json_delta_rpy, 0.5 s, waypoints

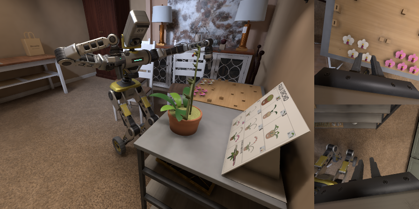R 303 -279 978, 15 0 -99, 49 -87 7, 19. L 455 528 931, 18 10 -98, 35 -94 -3, 26. Base. Camera 1086 -712 1244, -64 61 -46, 69 73 0

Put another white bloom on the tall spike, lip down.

{"right": {"position": {"x": 0.1, "y": 0.3, "z": -0.4}}, "left": {"position": {"x": -11.3, "y": 103.6, "z": -100.1}, "rotation": {"roll": -5.7, "pitch": 10.5, "yaw": -3.1}}}
